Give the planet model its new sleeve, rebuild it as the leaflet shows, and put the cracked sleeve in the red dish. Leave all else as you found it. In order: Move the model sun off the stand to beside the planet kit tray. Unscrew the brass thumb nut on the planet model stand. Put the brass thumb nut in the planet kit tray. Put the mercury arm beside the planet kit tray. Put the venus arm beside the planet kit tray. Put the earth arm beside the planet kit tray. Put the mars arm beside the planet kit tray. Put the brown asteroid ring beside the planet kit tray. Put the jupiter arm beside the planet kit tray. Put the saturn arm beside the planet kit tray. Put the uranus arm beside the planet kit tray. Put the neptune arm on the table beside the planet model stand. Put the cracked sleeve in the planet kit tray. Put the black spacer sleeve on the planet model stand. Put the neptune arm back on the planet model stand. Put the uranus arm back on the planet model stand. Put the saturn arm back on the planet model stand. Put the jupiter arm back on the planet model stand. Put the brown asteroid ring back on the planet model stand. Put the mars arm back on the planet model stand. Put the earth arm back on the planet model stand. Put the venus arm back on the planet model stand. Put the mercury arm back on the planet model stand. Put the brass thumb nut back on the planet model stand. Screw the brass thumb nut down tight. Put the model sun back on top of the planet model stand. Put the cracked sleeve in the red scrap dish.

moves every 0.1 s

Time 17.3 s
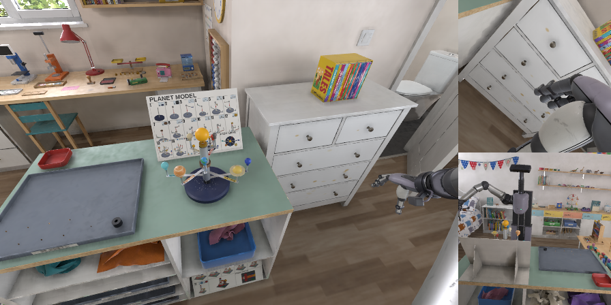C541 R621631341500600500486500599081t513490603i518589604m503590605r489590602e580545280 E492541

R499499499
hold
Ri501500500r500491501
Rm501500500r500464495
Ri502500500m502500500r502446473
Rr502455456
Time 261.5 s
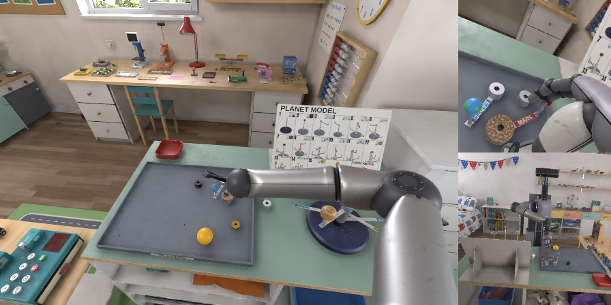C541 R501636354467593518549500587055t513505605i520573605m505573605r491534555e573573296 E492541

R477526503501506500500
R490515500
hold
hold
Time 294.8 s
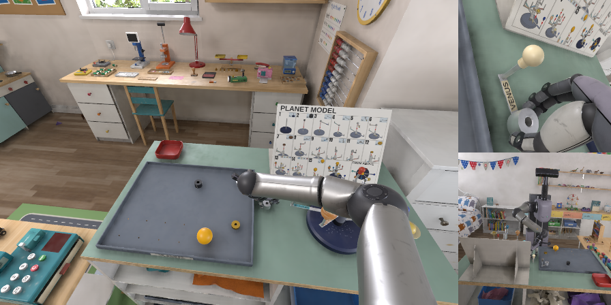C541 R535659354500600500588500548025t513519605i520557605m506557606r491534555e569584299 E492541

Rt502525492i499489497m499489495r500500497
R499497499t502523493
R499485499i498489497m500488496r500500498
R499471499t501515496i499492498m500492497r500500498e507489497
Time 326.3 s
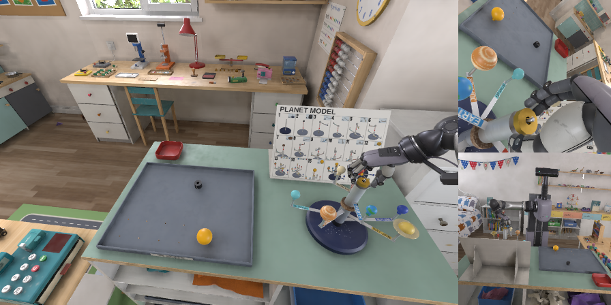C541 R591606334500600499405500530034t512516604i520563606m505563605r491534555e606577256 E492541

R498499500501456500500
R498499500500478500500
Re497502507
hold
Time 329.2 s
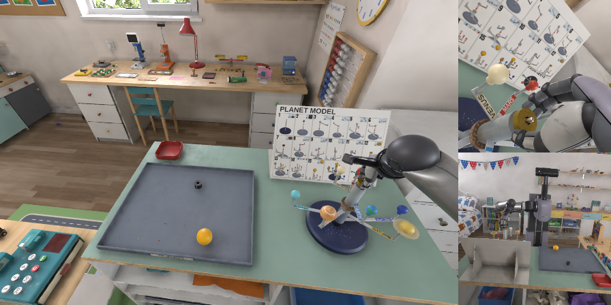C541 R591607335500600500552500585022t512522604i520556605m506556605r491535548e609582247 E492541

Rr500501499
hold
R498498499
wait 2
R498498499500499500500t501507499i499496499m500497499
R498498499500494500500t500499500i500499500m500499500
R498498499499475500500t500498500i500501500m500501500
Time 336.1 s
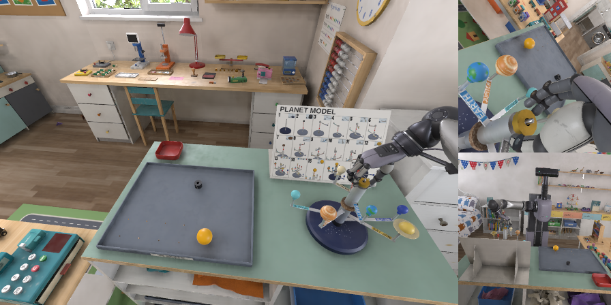C541 R590606335500600500400500502033t512516604i520563606m506563605r492534555e602573266 E492541

R499499500500501499500t500504500i500494499m500496500
R499499500500502499500
R500499499500503500500t500504500i500494500m500495500
R500499499500503500500t500501500i500496500m500495500
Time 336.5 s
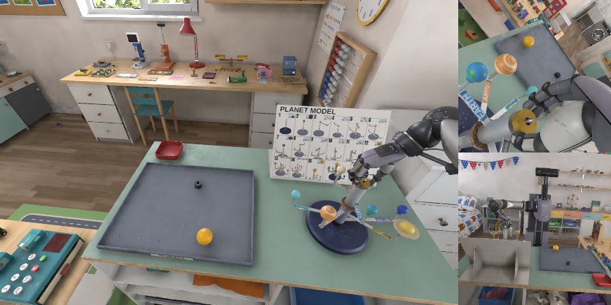C541 R591606334500600500400500504025t512520604i520557605m506558605r492534555e603573265 E492541

R499499499500503500500t500499500i500496500
R499500500500506500500t501503500i499499500m500499500
R499500499500525500500t501511498i499496499m499496498r500500498
R500500499500545500500t502518495i498492498m499493497
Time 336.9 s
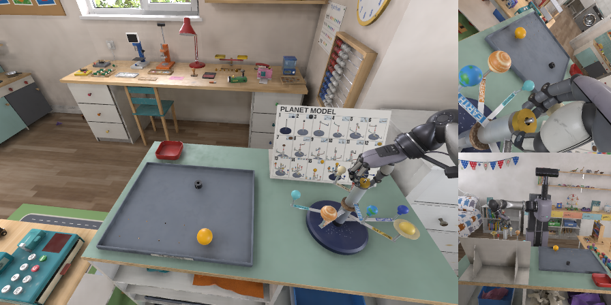C541 R591607334500600499403501523023t512521604i520556605m505557605r492534554e604574262 E492541

R500499499501559500500t502519495i498490497m499492497r500500497
R499499499501564500500t503519495i498488497m500491497
R499499500501566500500t503518495i498488496m500490497r500500498
R499499500501566500500r500500498e505515470
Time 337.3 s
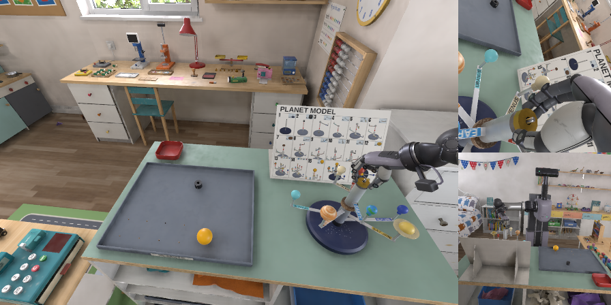C541 R591607335501600499448501585021t512522604i520556605m505556605r492534552e609582247 E492541

R499499500501566500500r500500498
R499499499501565500500
R499499499501566500500r500500498
R499499500501562500500
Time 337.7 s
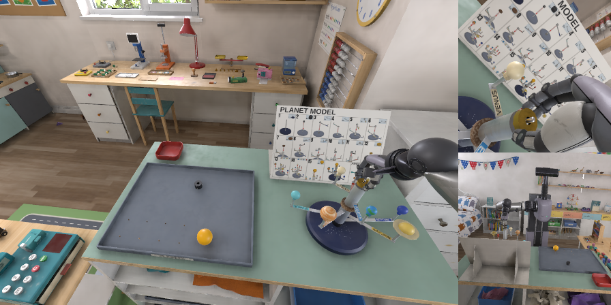C541 R591607334500600499525501597021t512522604i520556605m505556605r492534550e609584243 E492541

R499499500501544500500
Rr500501498
hold
hold
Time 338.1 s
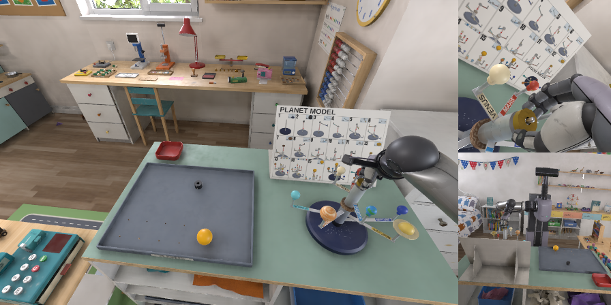C541 R591607335500600500552500586021t512522604i520556605m505556605r492535548e609582247 E492541

hold
R499499499t501509498i499494499m500496499
R499499499500495500500t499500500i500499500m500499500
R499499499500475500500t500498500i500502500m500501500
R499499499499454500500t500497500i500503500m500503500
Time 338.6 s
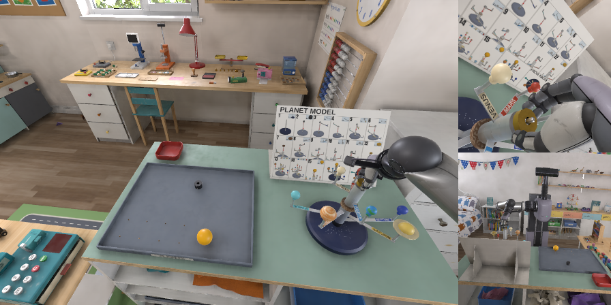C541 R591607334500600500543500590024t512520605i520557606m505557606r492535547e609583246 E492541

R499499499500439500500t500497500i500504500m500504500
R499499499501435500500t500496500i500504500m500505500r500499502
R499499500501434500500i500504500r500499505
R499499501501433500500t501498500i500502500r500500506
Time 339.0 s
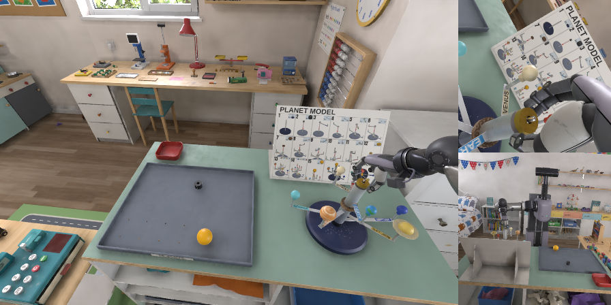C541 R591607334500600499468501595032t512517604i520562606m505562606r492534549e609585243 E492541

R499499501501433500500r500500505
R499499501501433501500r500500504
R499499500501433501500e486478549
R498498500501437500500
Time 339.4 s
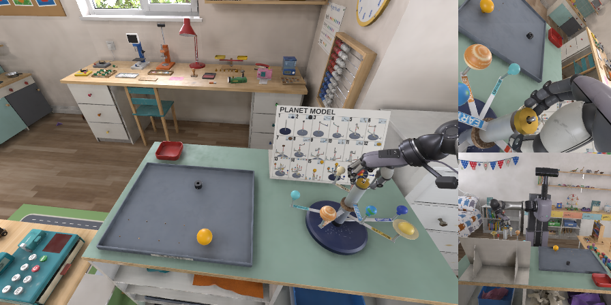C541 R591607334500600499408500540034t513516604i520563606m505563606r492534555e606577256 E492541

R497498500501456500500
R498498500500478500500
hold
hold
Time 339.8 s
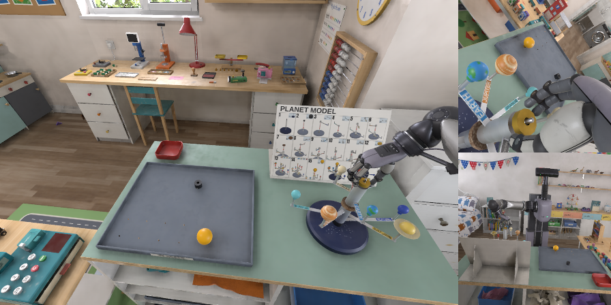C541 R591606334500600500400500502034t513516604i520563606m505563606r492534555e602573265 E492541

hold
Rt500504500i500495500m501495500
R498499500500502500500t500505500i500494500m501494500
R499499499500503500500t500505500i500494500
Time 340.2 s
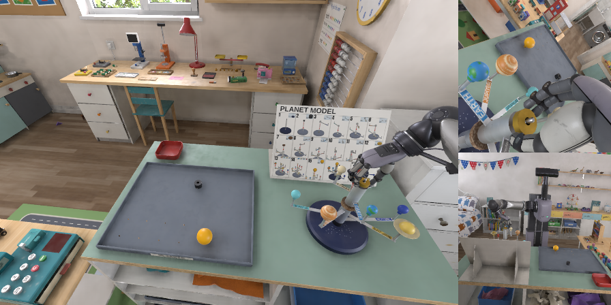C541 R591606335500600500400500503028t513519604i520559606m505559606r492534555e602573265 E492541

R499499499500503500500t500504500i500494500m500494500
R499499499500503500500t500499500i500494500m500494500
R499500500500506500500t501504499i499497499m500497499
R499500500500525499500t501513497i499495498m499495497r500500498
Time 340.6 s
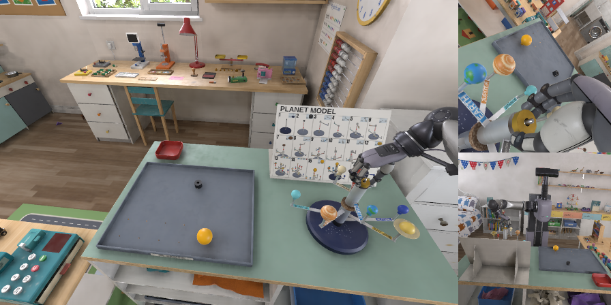C541 R590606334500600500400500507024t512519605i521555606m506556606r492534555e603573264 E492541

R500500499500545499500t502521494i498492497m499492496
R500499499501560500500t502521494i499491497m499492496r500500497
R499499499501564500500t503520494i498489497m500490496
R499499499501565500500r500500498
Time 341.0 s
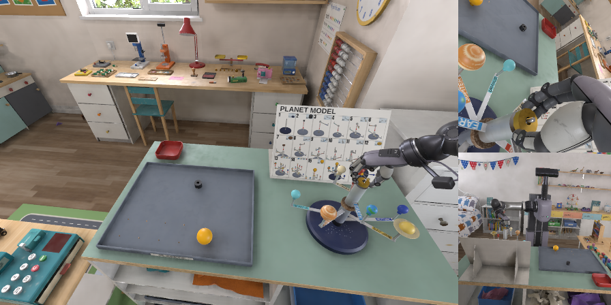C541 R591606335501600499424501565021t512522604i521556605m505556605r492534553e608580250 E492541

R499499500501565500500r500500498e506514469
R499499499501566500500r500500498
R499499499501566500500
R499499499501566500500r500500498
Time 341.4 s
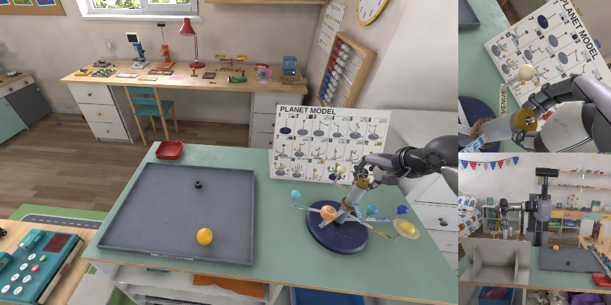C541 R591607334500600499495501600021t512522604i520556606m505556605r492534551e609584242 E492541

R499499500501562500500
R499499500501543500500
R499499499501522499500r500501498
R499499499
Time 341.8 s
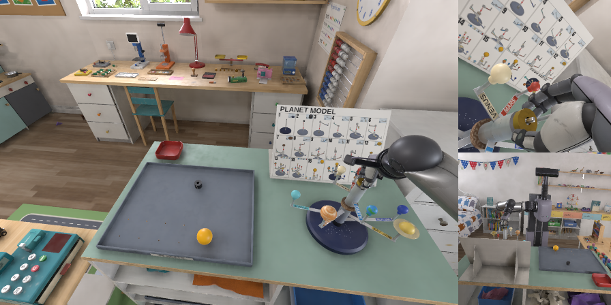C541 R591607335500600501551500586021t512522604i520556606m505556605r492534549e609582247 E492541

hold
hold
R499499499499499500500t501514496i499491497m500492497r500501500
R499499499499494500500t500505499i500497499m500497499
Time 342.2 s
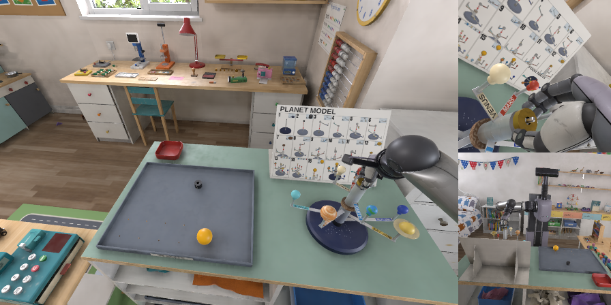C541 R591607334500600500551500586021t513522604i520556605m505556605r492535547e609582247 E492541

R499499499499475500500t500499500i500501500m500501500r500499500
R499499499500454500500t500498500i500502500m500502500r500499500
R499499499500440500500t500497500i499503500m500503500
R499499500501435501500t500496500i499504500m500504500
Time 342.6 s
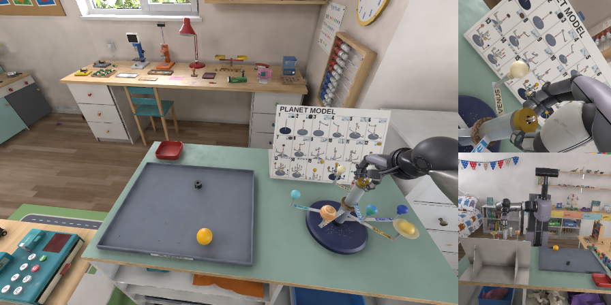C541 R590607334500600499498501600027t513519604i520559606m505559605r492534548e609584243 E492541

R499499500501434501500t500496500i499505500m500504500r500500504
R499499501501433500500r500499505
R499499500501433500500i500501500r500500506
R499499501501433500500r500500504
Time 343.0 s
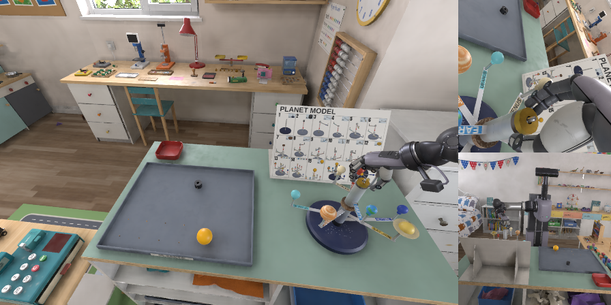C541 R591607334500600499425501566034t513516604i520563606m505563606r492534553e609581248 E492541

R498498500501433501500r500500503
R498498500501437501500m500499500
R498498500501456501500
R498499500500478500500
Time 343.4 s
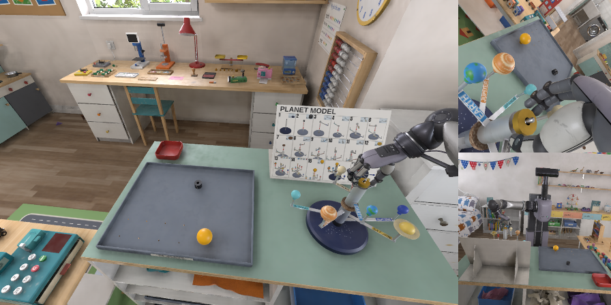C541 R591606334499600500400499505034t513516604i520563606m505562606r492534555e603574263 E492541

hold
R499499499500499499500
hold
Rt500504500i500495500m500495500
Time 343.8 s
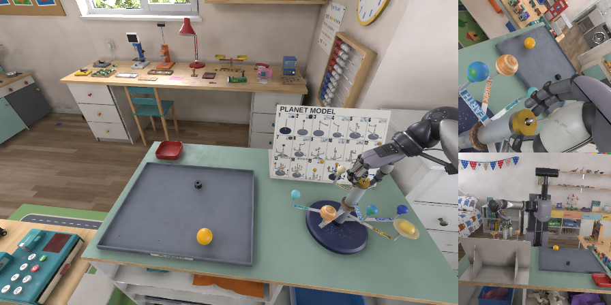C541 R590607335500600500400500502033t513516604i520562606m505562606r492534555e602573266 E492541

R499499500500501500500i500494500m500494500
R500499499500502500500t500504500i500494500
R500499499500503500500t500499500i500494500m500494500
R499499499500503500500i500494500m500499500
